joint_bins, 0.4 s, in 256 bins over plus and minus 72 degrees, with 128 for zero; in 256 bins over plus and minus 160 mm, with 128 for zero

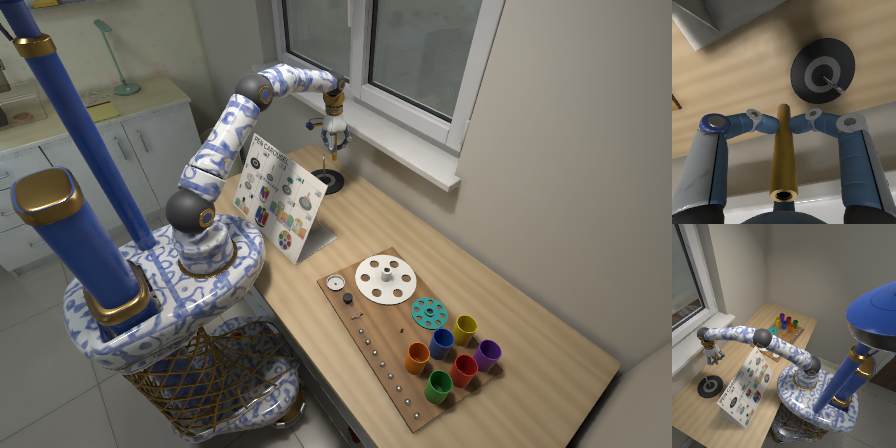R joints -22 50 -13 60 10 71 -30, 634 159 961, -1 -2 -100, 76 65 -2, 12, tips 0 -14 132, 12 7 132, -12 7 132. Torso joints 537. Base. Camera -57 -713 1675, 45 56 -70, 78 -62 0

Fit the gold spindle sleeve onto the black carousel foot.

123 152 130 81 128 151 143 0 128 128 128 127 129 128 128 128 128 128 128 128 128
